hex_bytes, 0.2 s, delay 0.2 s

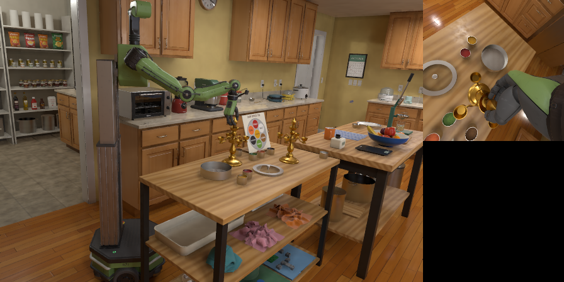R 162 368 1848, 33 83 45, -53 56 -64, 27, tips 16 23 124, 24 64 125, 7 67 125, -10 43 56. Base. Camera 640, 1 26 97, 100 -5 0

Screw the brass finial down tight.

800800800800800800DEB8067C580F80582380680582E80F800800800800800800
